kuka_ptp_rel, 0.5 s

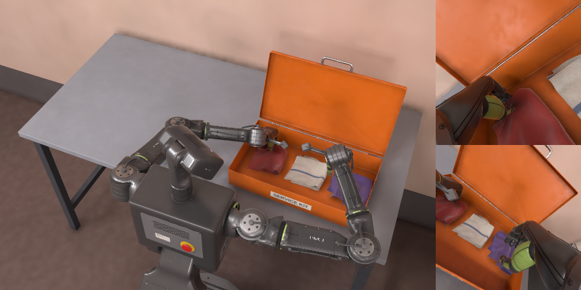R joints 113 87 -93 121 80 -74 37, 426 -375 204, 4 2 -100, 100 -2 4, 30, tips 15 24 124, 21 69 125, 4 69 125, -13 70 121, -28 72 109. L joints 81 -2 -93 69 39 -69 80, 593 -111 30, 13 -4 -99, -99 4 -13, 0, tips 15 -40 125, 21 -54 127, 4 -52 126, -13 -47 121, -28 -49 110. Torso joints 335. Base. Camera -748 -467 1562, 61 27 -74, 39 -92 -2

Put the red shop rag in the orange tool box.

R: GRIP(30.1)
L: GRIP(32.8)
L: SET_thumb({thumb_x -1.8, thumb_y 36.9, thumb_z 8.1})
L: SET_index({index_x 0.6, index_y -29.0, index_z 3.8})
L: SET_middle({middle_x -0.2, middle_y -23.8, middle_z 3.7})
L: SET_ring({ring_x 0.4, ring_y -21.4, ring_z -0.4})
L: SET_little({little_x 0.0, little_y -19.2, little_z 0.3})
